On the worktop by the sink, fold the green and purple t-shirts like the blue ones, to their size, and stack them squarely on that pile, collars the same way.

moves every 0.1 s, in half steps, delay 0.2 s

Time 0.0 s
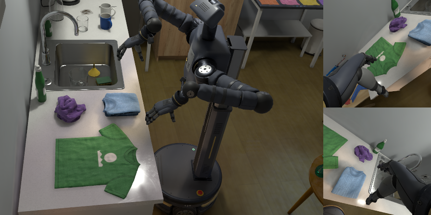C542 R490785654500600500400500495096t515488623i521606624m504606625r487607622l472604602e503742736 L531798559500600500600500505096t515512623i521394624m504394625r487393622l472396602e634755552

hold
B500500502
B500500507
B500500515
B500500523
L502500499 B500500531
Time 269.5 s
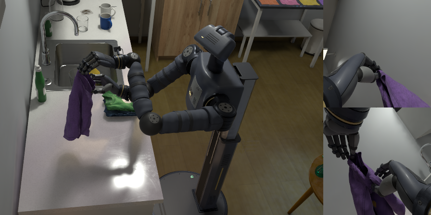C542 R448776578417504445452446569025t516532622i521569624m504575624r488573622l472575609e514835651 L442743568422550463545586521000t516460625i522447626m503452626r487453622l473451610e517767519

Rt500505499i500494499m500495499r500495500l500495500
Rt500505499i500494499m500495499r500495500l500495500
Rt500505499i500494499m500495500r500495500l500495500
Rm500496500r500496500
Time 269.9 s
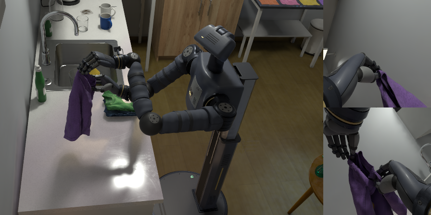C542 R448776578417504445452446569004t517545619i521561623m504567624r488567622l472569609e514835651 L442744568422550463545586521000t516460625i522447626m503452626r487453622l473451610e517767519

Rt501506498i500493498m500497500r500496500l500496500
Rt501507498i500492498m500497500r500497500l500497500
Rt501508497r500497500l500497500
Ri499491497m500497499l500498500
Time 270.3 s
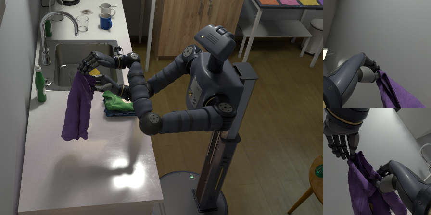C542 R448776578417504445452446569000t516546620i521560624m504562624r488562622l472564609e514835651 L442744568422550463545586521000t516460625i522447626m503452626r487453622l473451610e517767519

Rt501509497i499490497r500498500l500498500
Rr500498500
Rm500498500l500498500
Rt502509496i499489496m501497500r500498500
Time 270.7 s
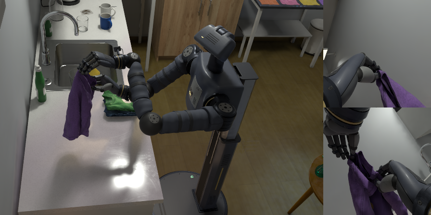C542 R448776578417504445452446569000t516547620i521560625m504559623r488559622l472560609e514835651 L442744568422550463545586521000t516460625i522447626m503452626r487453622l473451610e517767519

Rt502510496i499488496l500498500
hold
Rr500499500
Rt502511495i500487496m500497499
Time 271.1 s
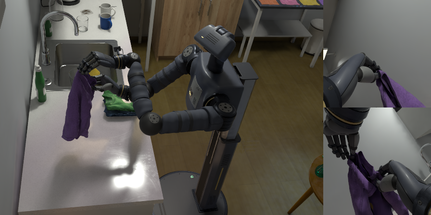C542 R448776578417504445452446569000t516547620i521560625m504558624r488556622l472558609e514835651 L442744568422550463545586521000t516460625i522447626m503452626r487453622l473451610e517767519

Rr500499500l500499500
hold
Rm500497499r500499500
Rt501512495
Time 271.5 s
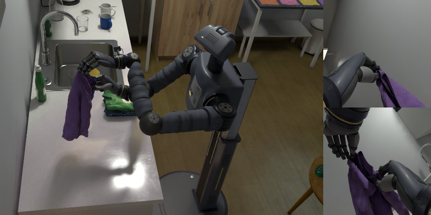C542 R448776578417504445452446569000t516547621i521560625m505558624r488555622l472557609e514835651 L442743568422550463545586521000t516460625i522447626m503452626r487453622l473451610e517767519

Ri499487495m500497499l501499500
Rr500499500
Rm500496499
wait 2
Ri498486495
Rt501512494
hold
R497498499504500500500r500499500l500499500 L500500496500502500500
R497494499507498501500 L500500491500504500500
R495492498510496502500 L501500484500506500500
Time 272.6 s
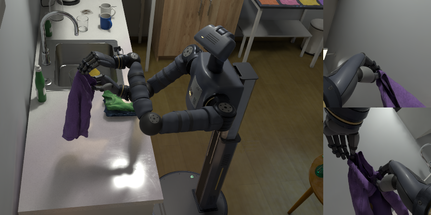C542 R448776578417504445452446569000t516547621i521559626m504556624r488554622l473556609e514835651 L442743568422550463545587521000t516460625i522447626m503452626r487453622l473451610e517767519

R494490496513496500500 L500500478502508499500
R491486495518494500500 L500502473501512497500e516504463
R488484495521492501500 L499502471501514497500e522502454
R488486495521492503500 L501502470501514497500e524508453
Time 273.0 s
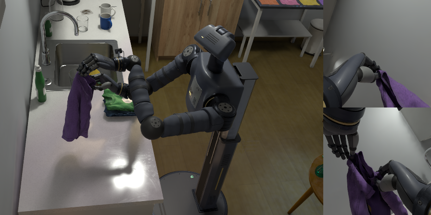C542 R447774578418507444451441564000t516547621i521559626m504556624r488553622l473555609e512833653 L442744565420551467547586520000t516460625i522447626m503452626r487453622l473451610e519769515

R488486495521494503500 L501502470501514497500
R488482495521494501500 L499502470501514497500
R488484495521492501500 L499504470501514497500
R488484493521492501500e476464523 L499504470501514497500
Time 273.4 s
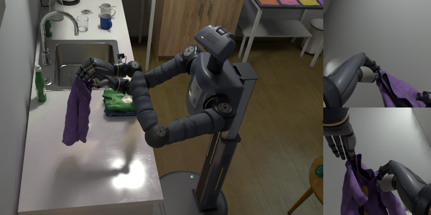C542 R444771576421516441448431550000t516547621i521559626m504556624r488553622l473555609e507828657 L441744558418553476551585515000t516460625i522447626m503452626r487453622l473451610e524770505

R488484493522494500500 L499502470501514497500
R488482493522492500500 L499502470501514497500
R488482493521492501500 L499504470501514497500
R489482492521492501500 L499504470499514498500
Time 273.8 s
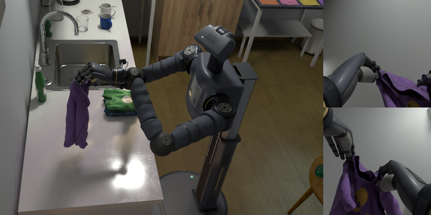C542 R442768574424526440446423535000t516547621i521559626m504556624r488553622l473555609e502821661 L441745552417554485554584510000t516460625i522447626m503452626r487453622l473451610e529772497

R489482492521492501500 L499504470500514500500
R488482493521494501500 L499504470501512497500
R488482493521494503500 L499506470501512497500e528500471
R487484491521492503500 L499504470501514497500
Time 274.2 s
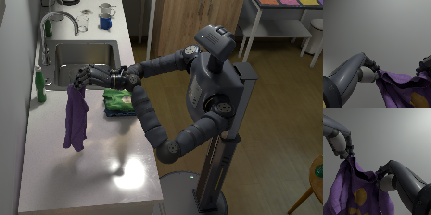C542 R439765573427534441445419520000t516547621i521559626m504556624r488553622l473555609e498813664 L440746546417556494555583504000t516460625i522448626m503452626r487453622l473451610e535775490

R487482491521492501500 L497506470501514497500
R488482490521492501500 L496506469499512498500
R488482490521492501500 L496506469499512498500
R488482490521492501500 L496506469501512497500
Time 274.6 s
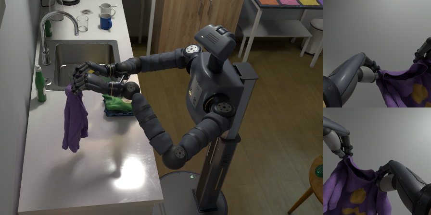C542 R436761571430542443446416504000t516547621i521559626m504556624r488553622l473555609e495805666 L440748540418557502557582499000t516460625i522448626m503452626r487453622l473451610e541775484

R488480488521494501500 L496506469501514497500
R488480488521494501500e487446504 L496506469499514498500
R488480488521492501500 L496506469499512498500
R486480489522492500500 L494508470498512496500
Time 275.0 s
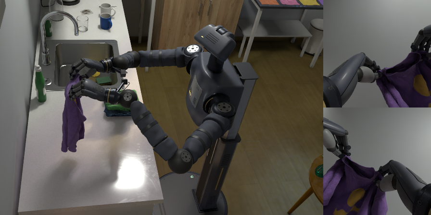C542 R434758568432550447447416488000t516547621i521559626m504556624r488553622l473555609e492795667 L439749533420559510558581493000t516460625i522448626m503452626r487453622l473451610e547775480

R488480488521492501500 L495508471500512496500
R490484489519494502500 L496508473501510497500
R491486491516494501500 L496506478499508498500
R492488493512496501500 L498504481499506498500
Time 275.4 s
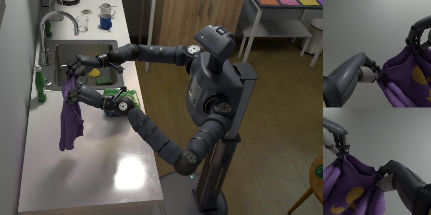C542 R431754566435557451448418474000t516547621i521559626m504556624r488553622l473555609e490784667 L438751528422561516559579488000t516460625i522448626m503452626r487453622l473451610e551774477

R494490496507498501500 L498502487500504500500e511486495
L499500494500502500500e509488496
Le502494499
R501500502500500500500
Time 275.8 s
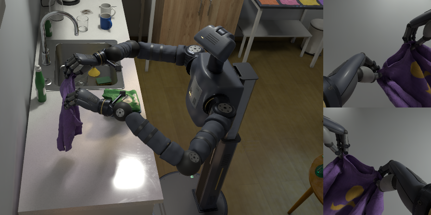C542 R429752564436561454450421465000t516547621i521559626m504556624r488553622l473555609e489778666 L437752524423561519559579485000t516460625i522448626m503452626r487453622l473451610e554772475

hold
hold
hold
hold
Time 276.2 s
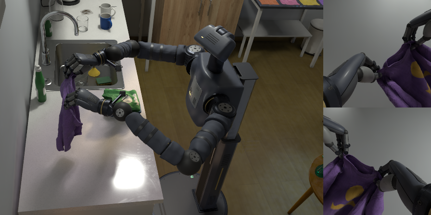C542 R429752564436561454450421464000t516547621i521559626m504556624r488553622l473555609e489778666 L437752524424561520560579485000t516460625i522448626m503452626r487453622l473451610e554771475

hold
hold
hold
hold
hold
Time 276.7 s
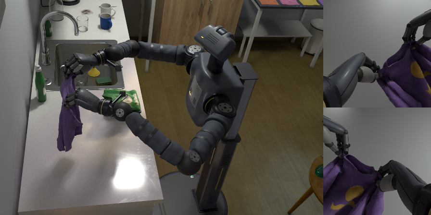C542 R429752564436561454450421464000t516547621i521559626m504556624r488553622l473555609e489778666 L437752524424561520560579485000t516460625i522448626m503452626r487453622l473451610e554771475

hold
R502498504500502500500 L504504503503500501500
R502496504500506500500 L504510507508498503500
R504494503498508501500 L505518511511496504500
R504494505498510501500 L507520514513494505500
R505494506499514503500 L510524520519494506500
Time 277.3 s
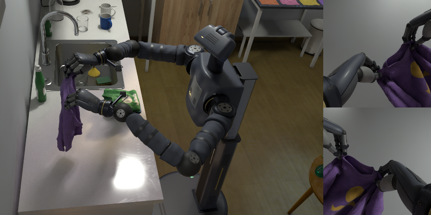C542 R430751565434561456449421465000t516547621i521559626m504556624r488553622l473555609e489777666 L437753525423560521559580489000t516460625i522448626m503452626r487453622l473451610e554773475

R507492505499516503500 L510526526523492506500
R508492503499514503500 L511528528524492508500
R508490503497514504500 L510528526524492508500
R508490503497516504500 L509526527524492508500
